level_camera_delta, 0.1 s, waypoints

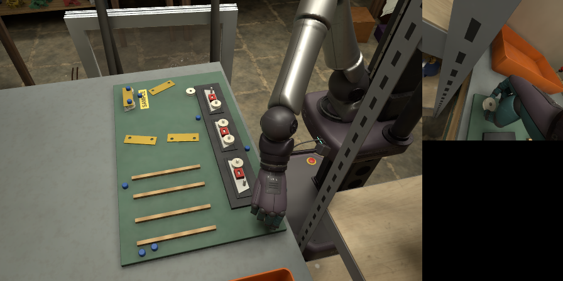R 151 698 370, 0 100 0, -13 0 -99, 15, tips 15 25 124, 16 66 126, 6 44 69, -10 40 61, -21 40 55. Base. Camera 737, 1 75 66, 100 -1 0

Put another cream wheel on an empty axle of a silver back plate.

R489471518500511500486t501512497i501488497m500500497r500500497l500499499 B500499500
